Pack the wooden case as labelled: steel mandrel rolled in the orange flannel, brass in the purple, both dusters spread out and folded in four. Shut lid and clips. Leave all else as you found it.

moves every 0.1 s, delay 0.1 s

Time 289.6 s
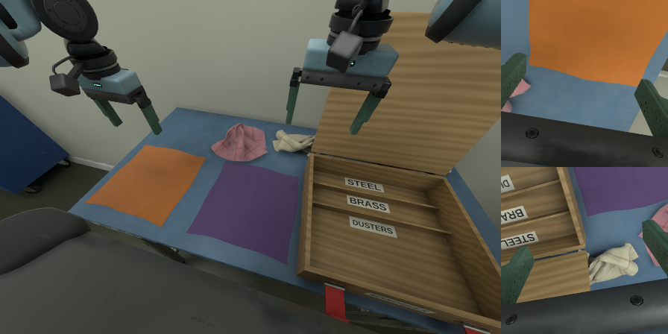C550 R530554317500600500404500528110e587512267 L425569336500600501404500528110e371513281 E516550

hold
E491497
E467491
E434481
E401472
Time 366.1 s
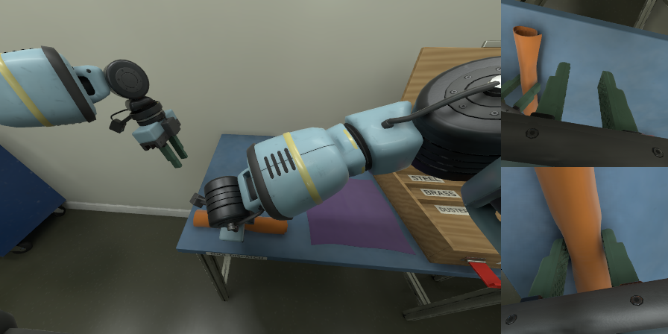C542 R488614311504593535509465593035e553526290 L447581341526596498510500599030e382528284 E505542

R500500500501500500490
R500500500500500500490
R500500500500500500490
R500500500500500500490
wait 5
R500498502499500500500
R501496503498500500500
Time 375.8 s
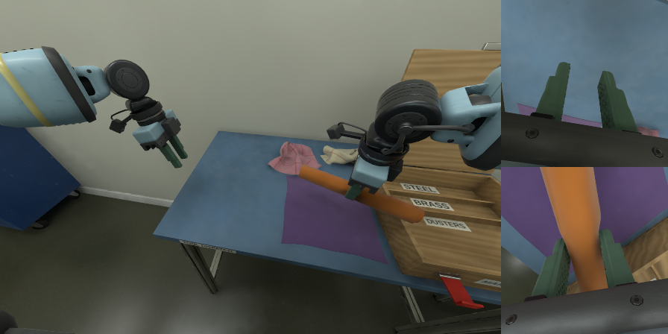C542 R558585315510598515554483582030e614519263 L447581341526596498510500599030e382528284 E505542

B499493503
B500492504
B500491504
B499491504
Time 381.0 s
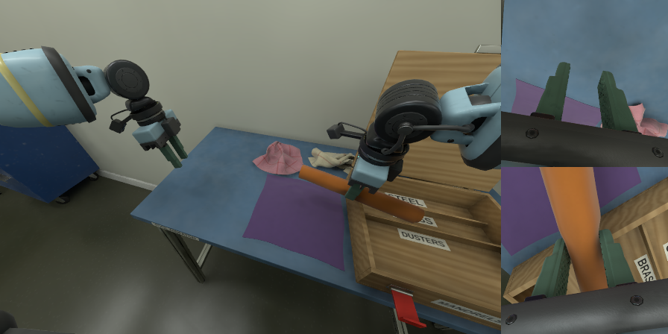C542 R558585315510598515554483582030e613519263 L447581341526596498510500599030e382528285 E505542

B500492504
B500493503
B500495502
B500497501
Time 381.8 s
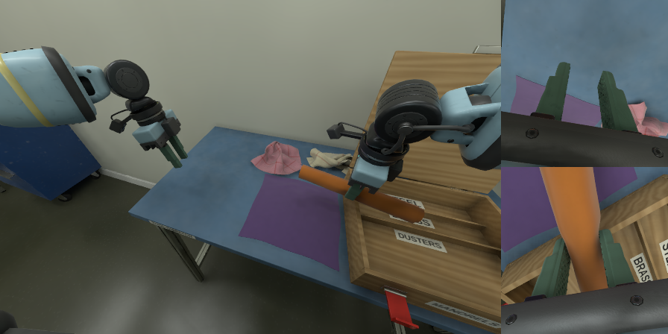C542 R558585316510598515554483582030e614519263 L447581341526596498510500599030e382528284 E505542

B499496502
B500494502
B500493503
B500492504
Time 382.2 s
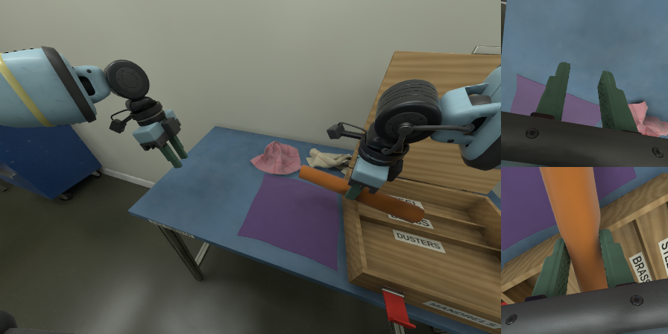C542 R558585316510598515554482582030e613519263 L447581341526596498510500599030e382528285 E505542

B500492504
B499491504
B499490505
B499490505
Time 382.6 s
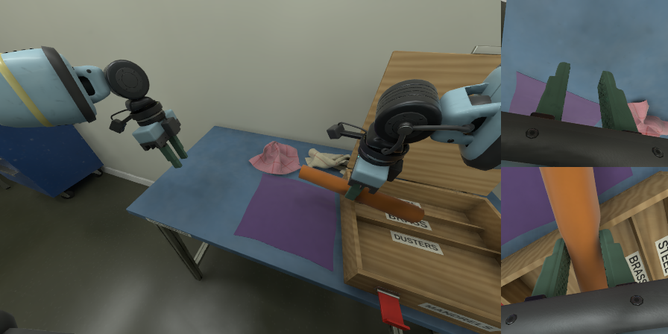C542 R558585315510598515554483582030e613519263 L447581341526596498510500599030e382528285 E505542

B500490505
B500490505
B500490505
B499490504
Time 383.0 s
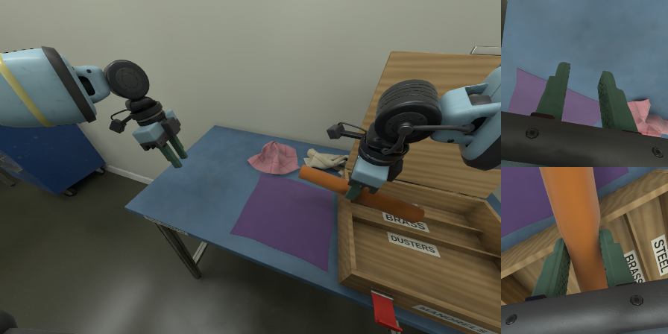C542 R558585315510598515554483582030e613519263 L447581341526596498510500599030e382528285 E505542

B499491504
B499493504
B500494503
B500495502
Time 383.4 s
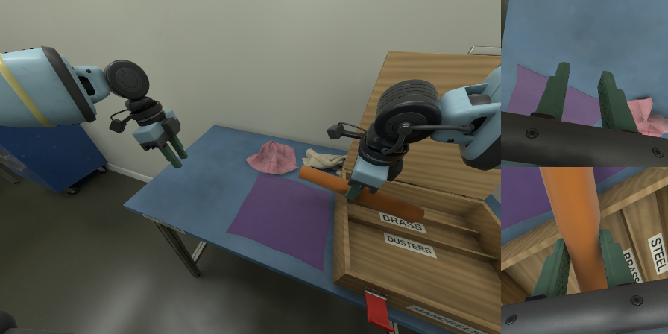C542 R558585316510598515554483582030e613519263 L447581341526597498510500599030e382528285 E505542

B500496502
hold
B500499500
B500499500
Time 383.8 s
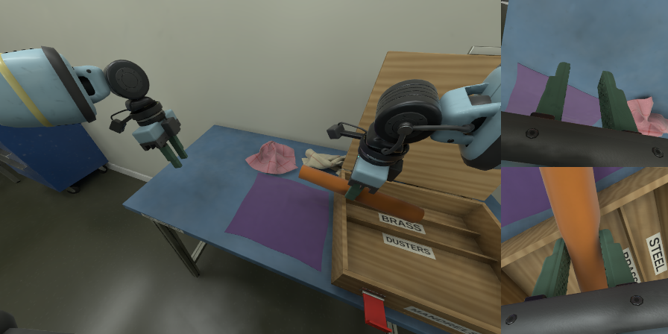C542 R558585316510598515554483582030e613519263 L447581341526597498510500599030e382528284 E505542

B500498501
B500496502
B500494503
B499493503
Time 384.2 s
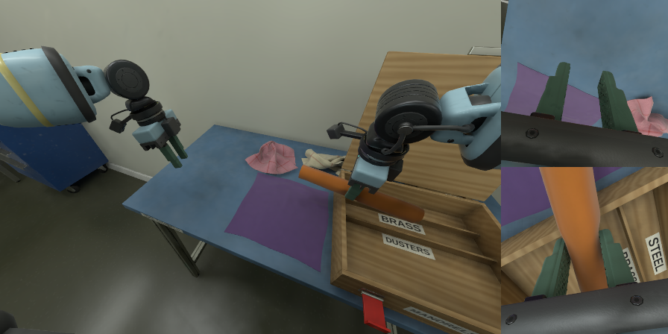C542 R558585315510598515554482582030e614519263 L447581341526596498510500599030e382528284 E505542

B499493503
B499492504
B500491505
B500490505
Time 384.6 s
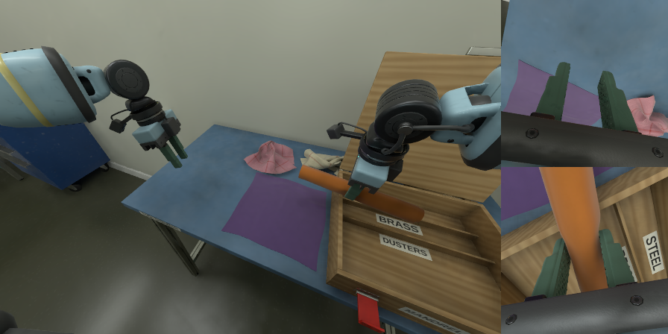C542 R558585316510598515554482582030e614519263 L447581341526596498510500599030e382528285 E505542

B500489504
B499489505
B499490505
B499491505
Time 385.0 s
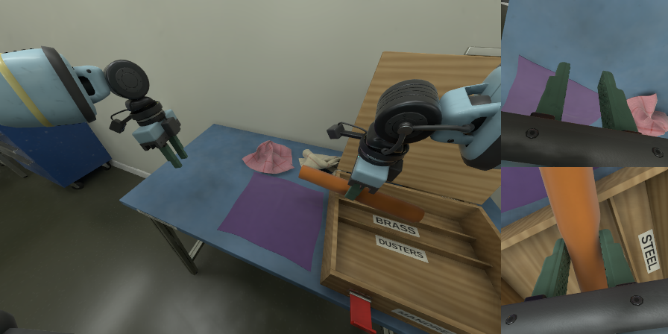C542 R558585316510598515554483582030e613519263 L447581341526597498510500599030e382528284 E505542

B500491504
B500492504
B500493503
B500494503
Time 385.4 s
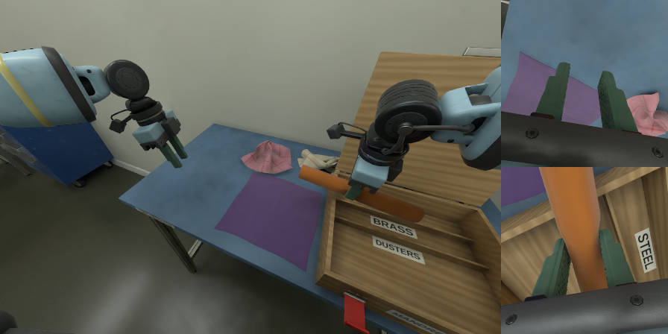C542 R558585315510598515554483582030e613519263 L447581341526597498510500599030e382528284 E505542

B500495502
B499497501
hold
B500499501
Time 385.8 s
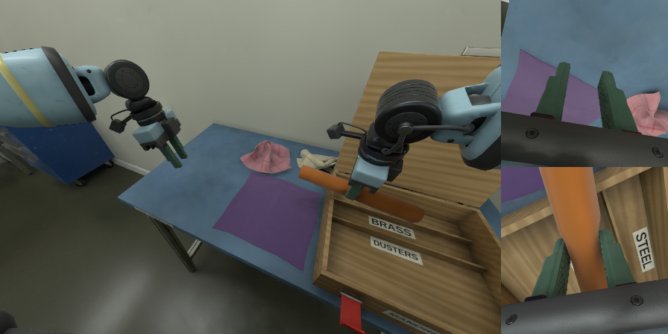C542 R558585315510598515554483582030e613519263 L447581341526597498510500599030e382528284 E505542

B500498501
B500497502
B500496502
B500494503
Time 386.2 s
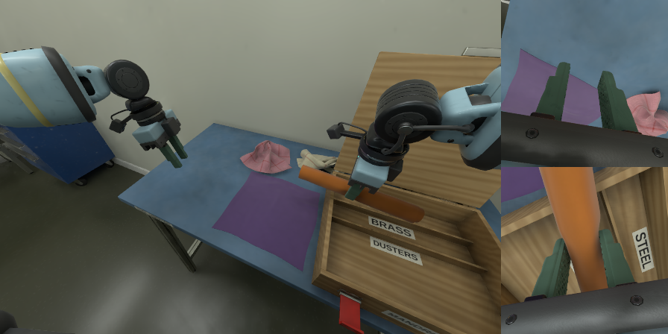C542 R558585315510598515554483582030e614519263 L447581341526596498510500599030e382528284 E505542

B500493503
B499492504
B499491504
B500490504
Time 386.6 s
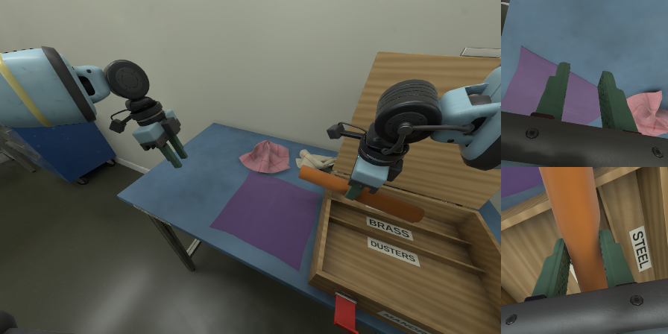C542 R558585315510598514554483582030e613519263 L447581341526596498510500599030e382528285 E505542

B500490505
B499490505
B499490505
B500490505
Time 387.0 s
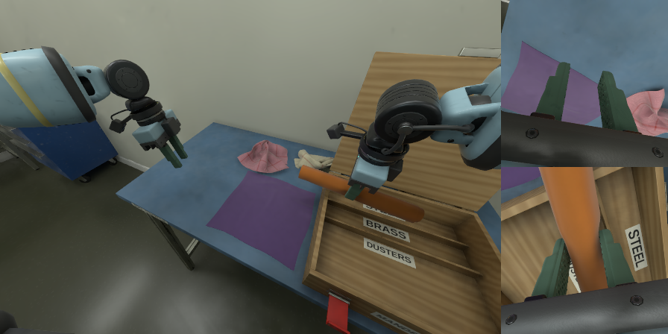C542 R558585315510598514554483582030e613519263 L447581341526596498510500599030e382528284 E505542

B500490504
B499491504
B499492504
B500493503
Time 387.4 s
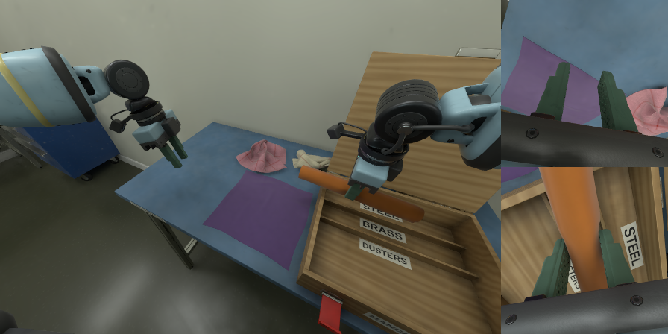C542 R558585315510598514554483582030e613519263 L447581341526597498510500599030e382528284 E505542

B500495502
B500496502
hold
B500499501
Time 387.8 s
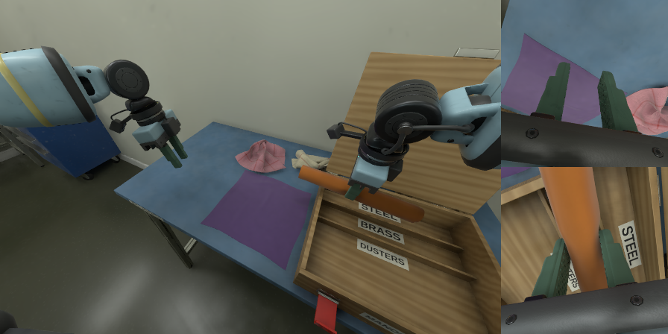C542 R558585315510598515554483582030e614519263 L447581341526597498510500599030e382528284 E505542

B500499501
B500497501
B499495502
B499493503
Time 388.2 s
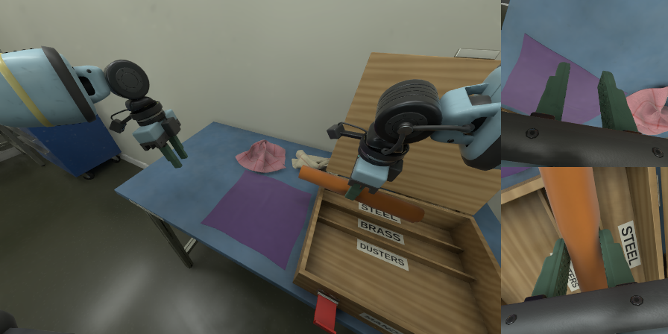C542 R558585315510598515554482582030e614519263 L447581341526596498510500599030e382528284 E505542

B500491504
B500489505
B499487506
B499486507
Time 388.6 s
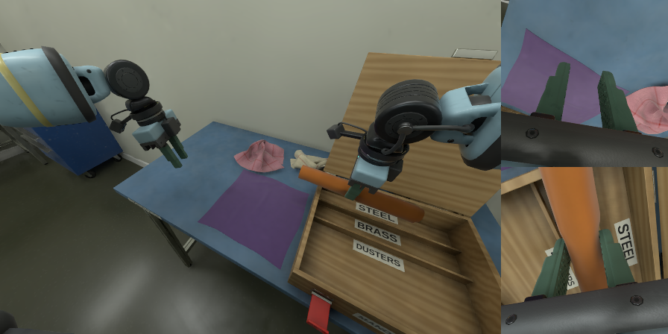C542 R558585315510598514554483582030e613519263 L447581341526596498510500599030e382528285 E505542

B499485507
B499484507
B499484508
B500484508
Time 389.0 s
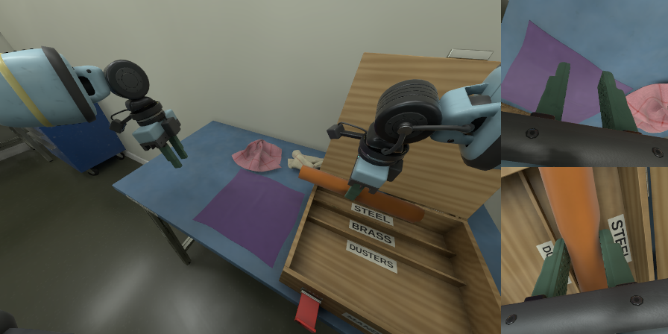C542 R558585315510598515554483582030e614519263 L447581341526596498510500599030e382528284 E505542

B500483508
B499483508
B499484508
B499485507
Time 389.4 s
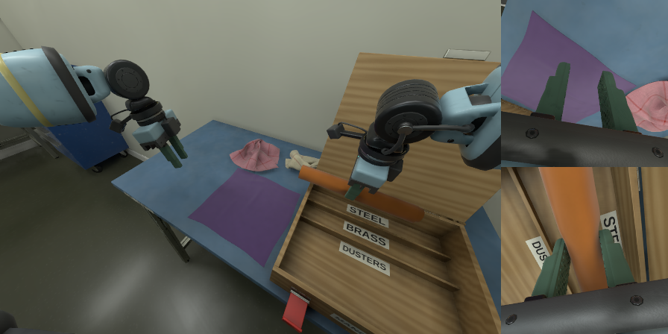C542 R558585315510598514554483582030e613519263 L447581341526597498510500599030e381528285 E505542

B499486506
B499488506
B500489505
B500491504
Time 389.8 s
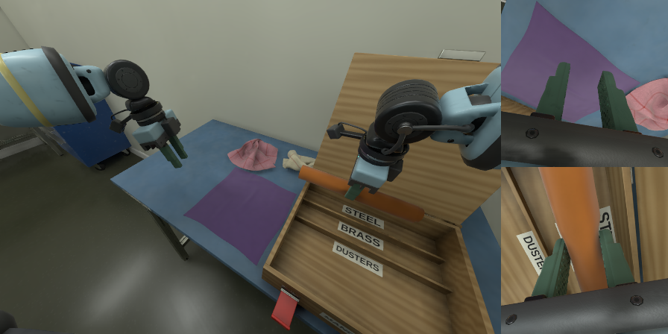C542 R558585316510598515554483582030e613519263 L447581341526597498510500599030e381528285 E505542

B500493503
B499495503
B499496502
hold
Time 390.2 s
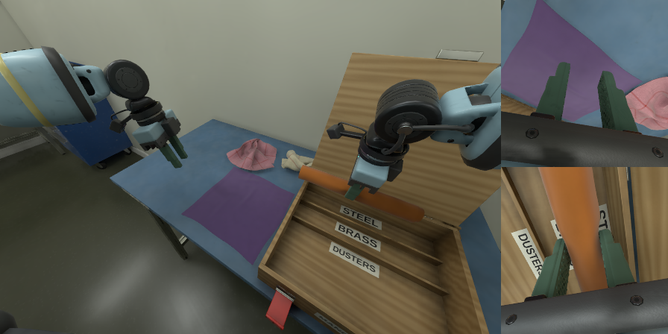C542 R558585315510598515554483582030e613519263 L447581341526597498510500599030e382528284 E505542

hold
hold
hold
hold
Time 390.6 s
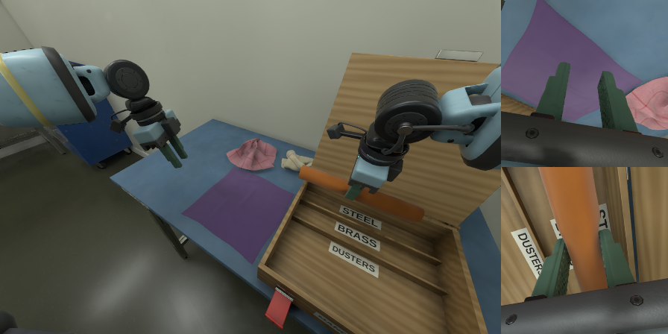C542 R558585315510598515554483582030e614519263 L447581341526596498510500599030e382528284 E505542

hold
E489498
E464493
E431486
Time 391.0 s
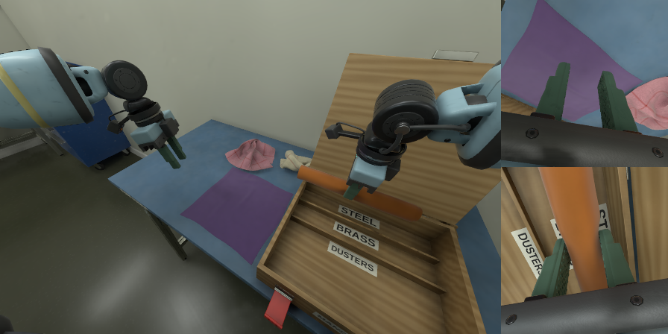C542 R556585317509598515552483583030e613519266 L445581340526596498508500600030e381528282 E504542

E404480
E394477
E406480
E436486
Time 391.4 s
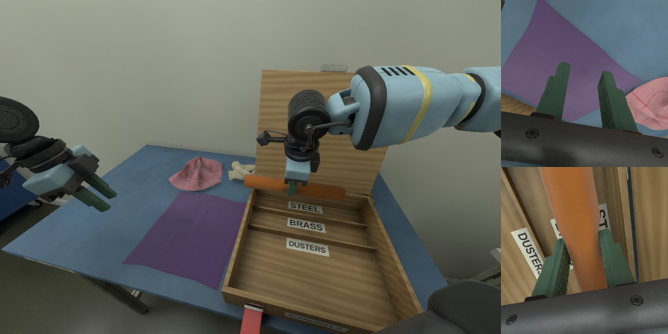C537 R518586333503598517517483597030e590521307 L407583312525596508470500595030e369529234 E482537

hold
hold
hold
hold
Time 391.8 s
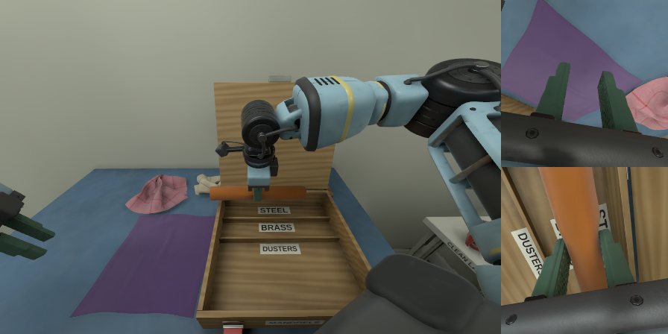C535 R501587335500598517501483598030e576522321 L394583296523596512455500589030e370530213 E472535

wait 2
R506499501
R513501503
R521504505
R525506507500499500500
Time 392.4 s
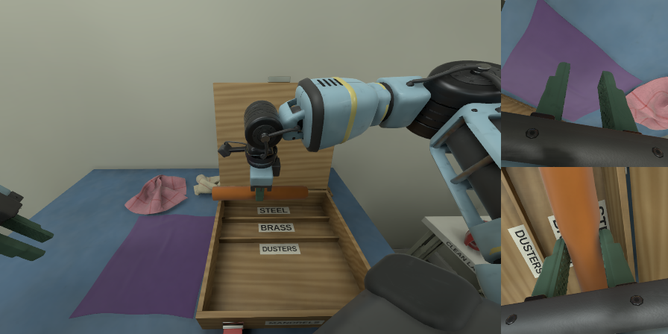C535 R503588335500598518500482598030e579522321 L394583296523596512454500589030e370530213 E472535

R525507508
R522509507
R514511506
R506512505
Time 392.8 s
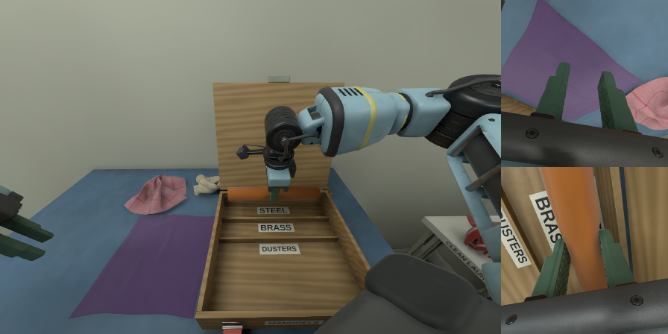C535 R513592339500598518500482598030e588527319 L394583296523596512454500589030e370530213 E472535

R501513504e499502501
R500515504500499500500
R500514503
R500514502
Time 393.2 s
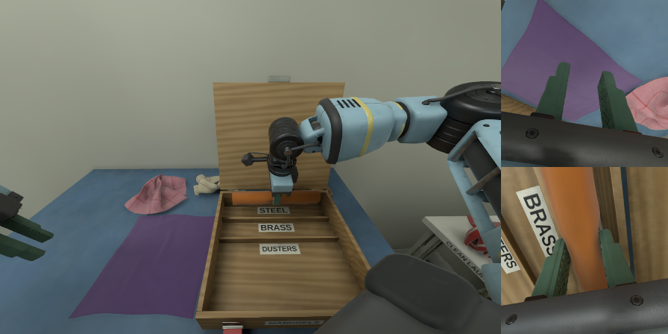C535 R515598341500598517499483598030e589529320 L394583296523596512454500589030e370530213 E472535

R500511501
R500507500
R500503500
hold
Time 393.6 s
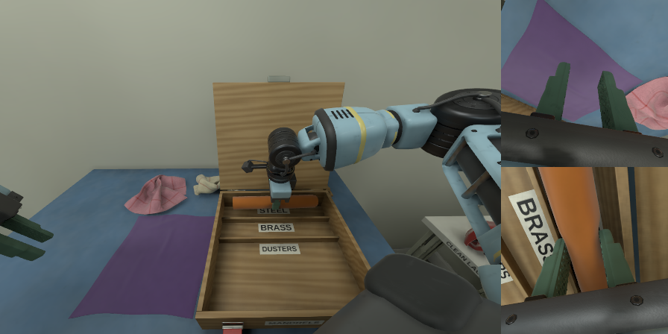C535 R515604341500599517499483598030e588532321 L394583296523596512454500589030e370530213 E472535

R500498500
hold
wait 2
R500501500
R500504501
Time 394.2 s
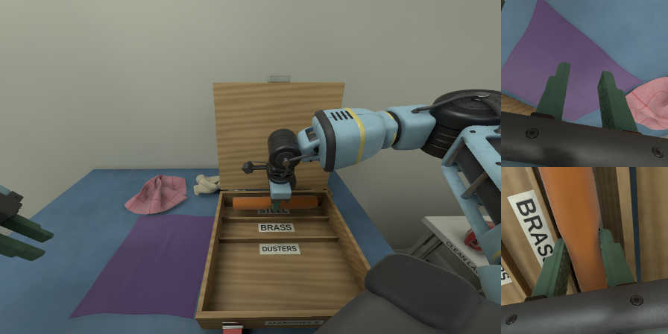C535 R515604342500598517499483598030e588532321 L394583296523596512454500589030e370530213 E472535

R500508502499500500500
R500509502
R500510501499500500500
R500510501
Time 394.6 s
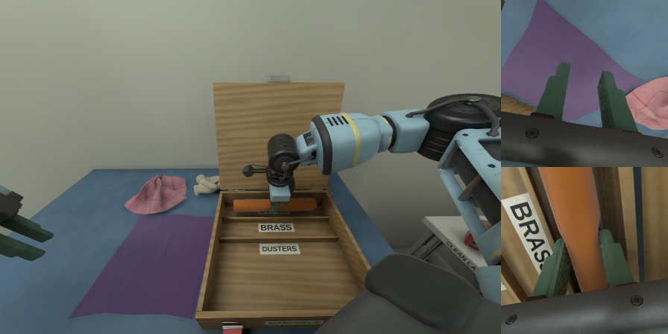C535 R515608342500599516499484599030e588534322 L394583296523597512454500589030e370530213 E472535

R500509500
R500508500
R499507500
R500505500
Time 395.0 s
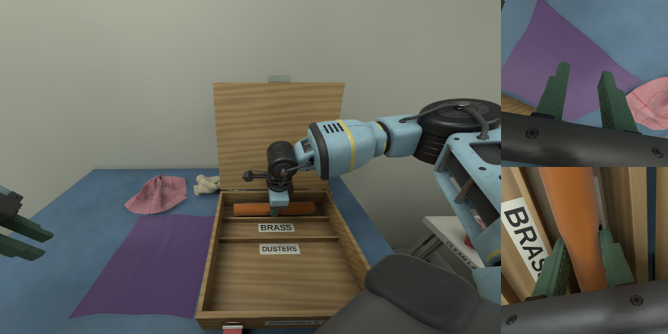C535 R515613343500599516499484599030e587536323 L394583296523597512454500589030e370530213 E472535

R500503499
R500501499
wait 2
R500499500
R500500500500500500510
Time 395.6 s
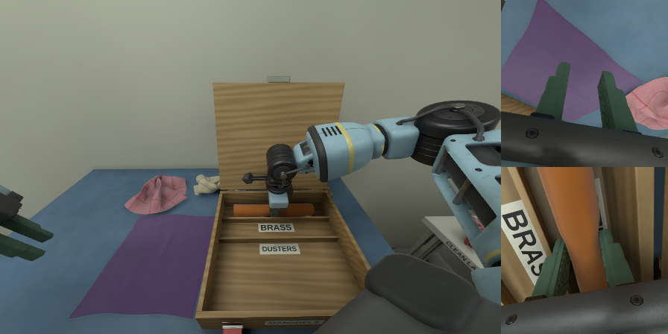C535 R515614343500599516499484599030e587537323 L394583296523596512454500589030e370530213 E472535

R500500501500500500507
hold
R500498500500500500496
R500499500500500500490e498497500
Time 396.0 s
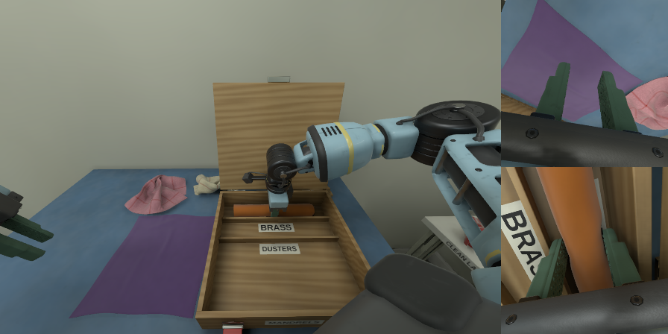C535 R515614343500599516499484599037e587537323 L394583296523596512454500589030e370530213 E472535

R500501500e498497500
R500501500500500500506
hold
hold
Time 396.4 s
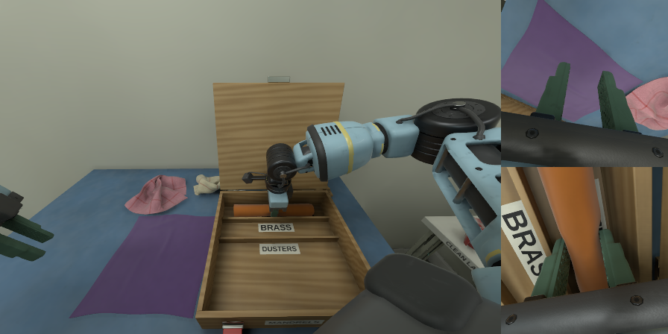C535 R515614343500599516499484599032e586536323 L394584296523596512454500589030e370530213 E472535

hold
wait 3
R500499500
R500498500
R500495500
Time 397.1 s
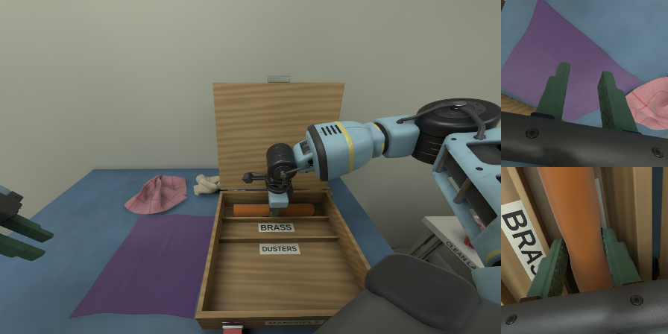C535 R515614343500599516499484599037e586536323 L394583296523596512454500589030e370530213 E472535

R500492499
R500489498
R500487498500500500503
R500484497
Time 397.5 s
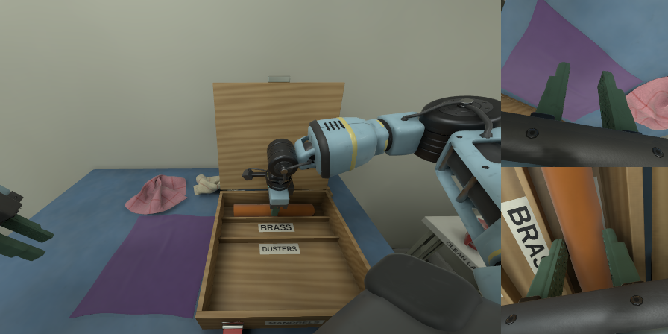C535 R515609342500599516499484599040e587534322 L394583296523596512454500589030e370530213 E472535

R500482496
R500480495
R500479495
R500482495
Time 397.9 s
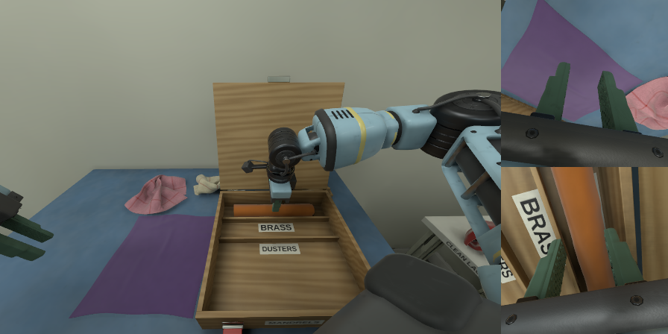C535 R515602341500599516499484599040e589532321 L394583296523596512454500589030e370530213 E472535

R500487496500500500503
R500493498e501494498
hold
hold
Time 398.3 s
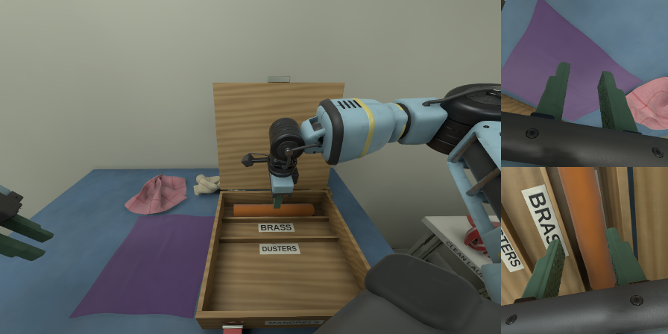C535 R515597339500599516499484599043e590529320 L394583296523596512454500589030e370530213 E472535

hold
hold
R506497498499500501500
R514493495499500503500
R522489492499501505500
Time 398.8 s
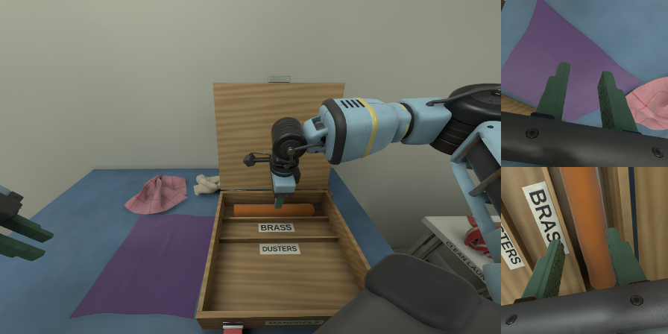C535 R518596338498599515499485599043e594530318 L394583296523596512454500589030e370530213 E472535

R528487490498500506500
R533486491497500507500e544519476
R536486492497500507503e545528473
R537487494498500508500
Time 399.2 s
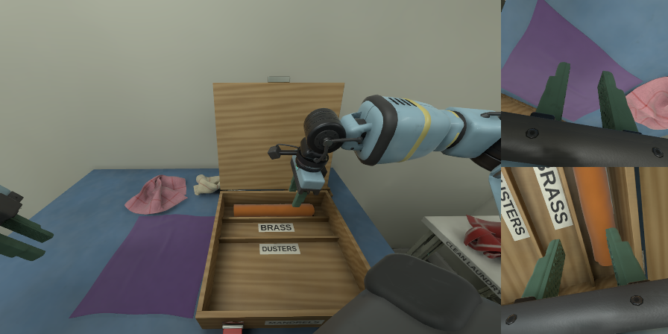C535 R531590335487598513501488599046e612538308 L394583296523596512454500589030e370530213 E472535

R538489496497500508500
R537492498497500508500
R537494499497500507500
R539497501498500507500
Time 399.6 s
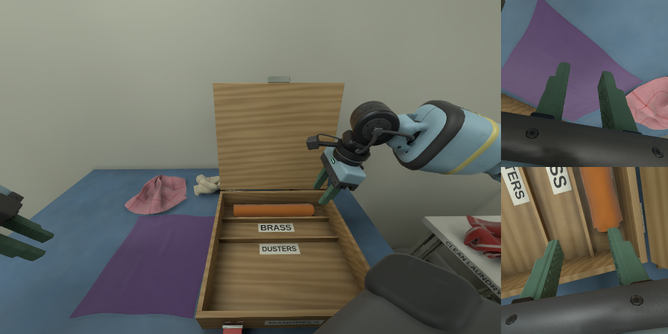C535 R547586333476597509502491600046e627549293 L394584296523596512454500589030e370530213 E472535

R541499505498500507500
R544500510497500507500
R546501515497499507500
R546501520498499507500
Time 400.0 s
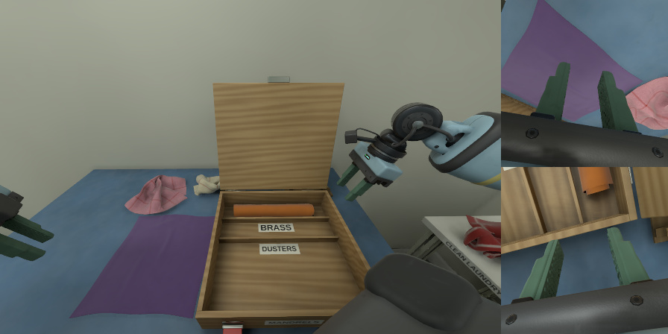C535 R564586336466594506503495600046e633556283 L394584296523596512454500589030e370530213 E472535

R545501523498499507500
R540501526498499507500
R533501528498499507500e497498507
R522502529498499506500e494495514
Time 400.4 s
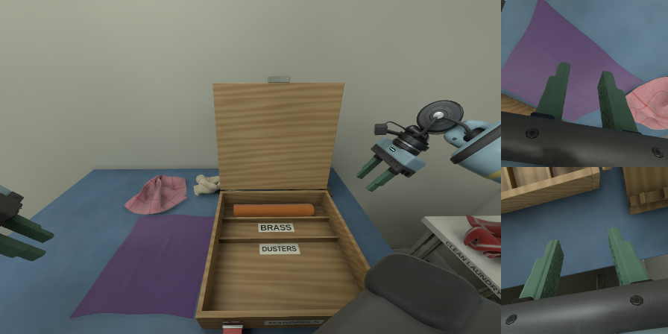C535 R582586347456590502501498600046e635558278 L394583296523596512454500589030e370530213 E472535

R511502530499500506500e492491519
R502503534500500505500
R496506538500500504500
R490508543500500503500
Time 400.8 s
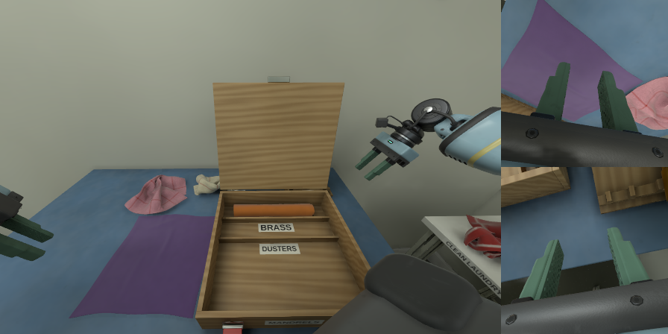C535 R586587361448585500500500600046e631554286 L394583296523596512454500589030e370530213 E472535

R487510545501500503500
R485510543501500503500
R485511538501501503500e468490533
R483511530501501503500e472494527
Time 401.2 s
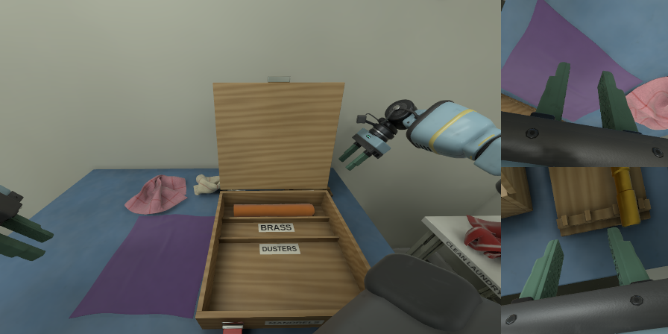C535 R580592381443582500500500600046e617547305 L394584296523597512454500589030e370530213 E472535

R483511521e479498520
R481512516e481501516
R479512514e482501515
R477512512
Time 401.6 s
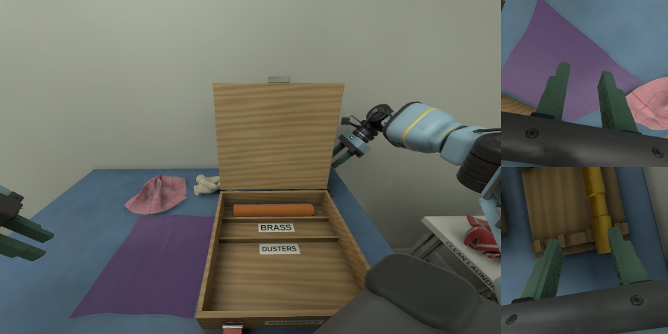C535 R573597389441581500501500600046e609546311 L394584296523597512454500589030e370530213 E472535

R476512510
R476512508
R477511506
R482509503
